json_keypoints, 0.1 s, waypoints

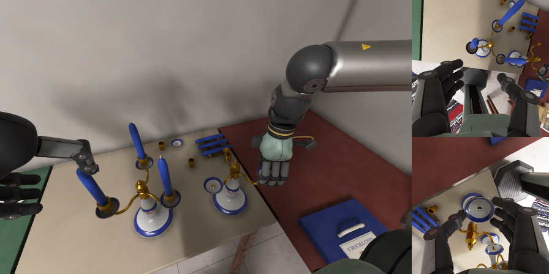R 378 -301 204, -2 2 -100, -94 35 3, 51, tips 0 -35 145, 23 30 146, 0 33 147, -23 26 146. L 351 120 402, 32 -13 -94, 9 -98 17, 64, tips 0 42 145, 23 -40 147, 0 -40 147, -23 -40 147. Base. Camera 133 -29 620, 71 -25 -66, -34 -94 0
{"right": {"points": [380.6, -303.2, 323.8, 411.3, -312.9, 202.9, 344.7, -288.3, 204.9], "thumb": [0.0, -35.4, 144.6], "index": [23.0, 29.5, 146.1], "middle": [0.0, 33.3, 146.6], "ring": [-23.0, 25.7, 145.7]}, "left": {"points": [312.5, 135.5, 514.4, 354.7, 78.7, 408.7, 346.7, 161.5, 394.7], "thumb": [0.0, 41.7, 145.0], "index": [23.0, -39.9, 146.6], "middle": [0.0, -40.4, 146.9], "ring": [-23.0, -39.8, 146.8]}, "base": [0.0, 0.0, 0.000]}

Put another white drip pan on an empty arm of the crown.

{"right": {"points": [380.4, -303.2, 321.8, 404.5, -310.2, 201.2, 351.5, -291.0, 202.6], "thumb": [0.0, -26.9, 143.2], "index": [23.0, 25.8, 145.3], "middle": [0.0, 25.2, 145.5], "ring": [-23.0, 25.6, 145.8]}, "left": {"points": [313.0, 136.7, 514.7, 353.7, 79.2, 408.8, 346.9, 162.2, 394.8], "thumb": [0.0, 41.6, 145.0], "index": [23.0, -40.2, 146.7], "middle": [0.0, -40.7, 146.9], "ring": [-23.0, -39.3, 146.9]}, "base": [0.0, -0.1, 0.000]}
